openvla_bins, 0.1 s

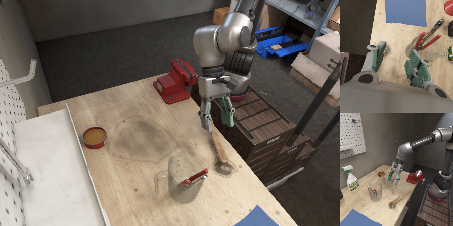R 147 29 769, 13 95 27, -93 21 -29, 60. Camera 1681, 6 -69 -72

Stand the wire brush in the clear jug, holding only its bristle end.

136 132 135 140 129 134 136
